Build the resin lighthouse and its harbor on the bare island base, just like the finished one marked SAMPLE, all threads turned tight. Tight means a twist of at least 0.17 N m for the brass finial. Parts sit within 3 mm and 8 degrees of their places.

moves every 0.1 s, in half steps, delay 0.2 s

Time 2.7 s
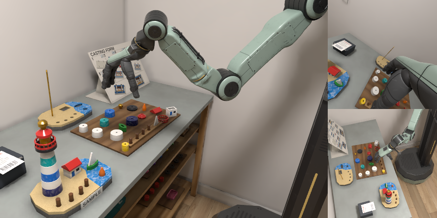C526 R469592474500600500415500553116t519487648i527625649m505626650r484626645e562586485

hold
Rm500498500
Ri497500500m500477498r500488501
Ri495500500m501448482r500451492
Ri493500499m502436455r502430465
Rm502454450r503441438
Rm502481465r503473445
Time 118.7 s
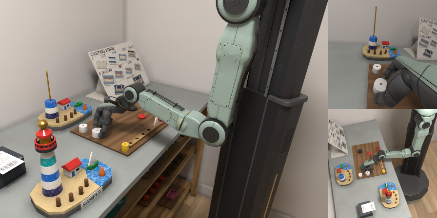C526 R440654506466591477446501584029t519522649i520587650m508553589r486548580e554615453

Rt501503499
Rt501511498i501489497m500500498r500500498
Rt502518496i503483495m500500496r500500496
R500498500t501520496i503481495
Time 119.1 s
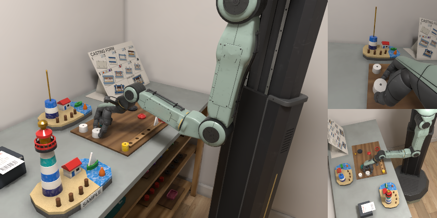C526 R440654506466591477446500584025t519524649i520584651m508553589r486548580e554615453

R500492500t502521496i503481495m500500496r500500496
R500474500m500500496r500500497
R500456500m500500496r500501497
R495438503m500500496r500501497
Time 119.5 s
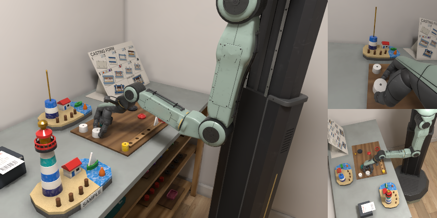C526 R440653506466591477446501584024t519525649i520582650m508553585r486548575e554615453

R486424507500498500500
R468420517500494500500m500500497r500501497
R451424528500490500500m500500497r500501497
R440426533500490500500
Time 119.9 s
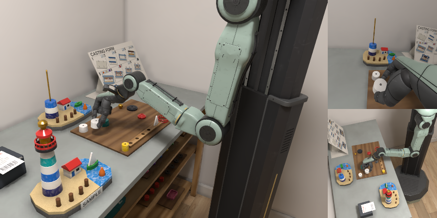C526 R439640507466591477445500584024t519525649i520582650m508553580r486549571e550615455

R439424534499488498500m500501498r500501498
R437422535500488500500
R436422533500490500500
R436424533500488500500
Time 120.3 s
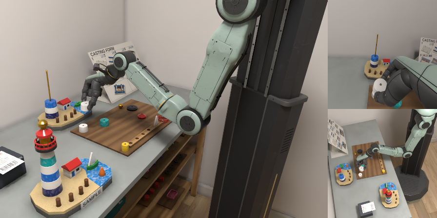C526 R427623513468591475439500579024t519525649i520582650m508553577r486551568e533611466

R434424534501488502500
R435426535501488502500
R433428536500488500500
R430430535500490500500
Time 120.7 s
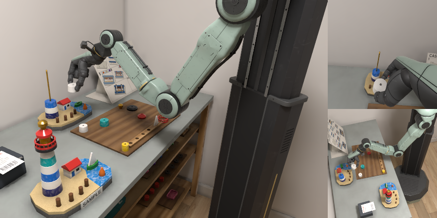C526 R412606521470591472432500573024t519525649i520582650m508554576r486551568e514602479

R428434534501490502500
R427448533501488502500
R428466530501490502500
R438488523501492502500
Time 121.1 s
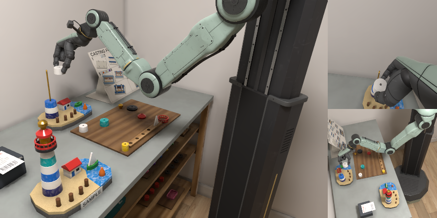C526 R395589529474591469424501565024t519525649i520582650m508554576r486551568e494583492

R454506515501494502500
R475518508
R490522502
R500516500
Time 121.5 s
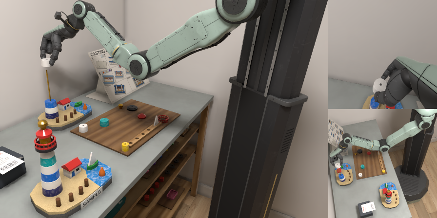C526 R383587534476591467420501560024t519525649i520582650m508554576r486551568e488574496

hold
hold
R500500500
hold
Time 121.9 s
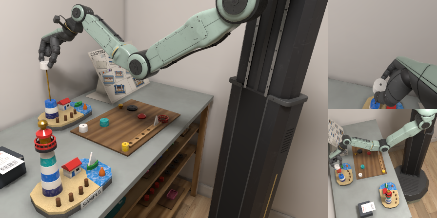C526 R382590534475591467420500560024t519525649i520582650m508554576r486551568e488575496

R498506501
R496512502
R498514501
R500514500
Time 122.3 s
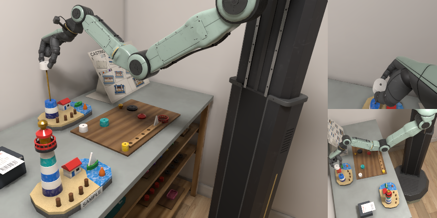C526 R381591535475591467420500561024t519525649i520582650m508554576r486551568e488575496

R500516500502500499500
R500520500
R500534500
R500550500
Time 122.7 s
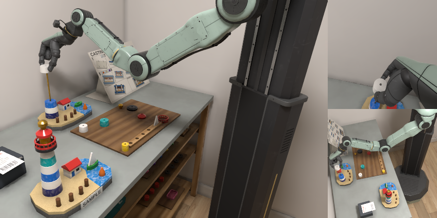C526 R381594535476591468420500561024t519525649i520582650m508554576r486551568e489576495

R500560500
R500564500
R500568500
R500566500
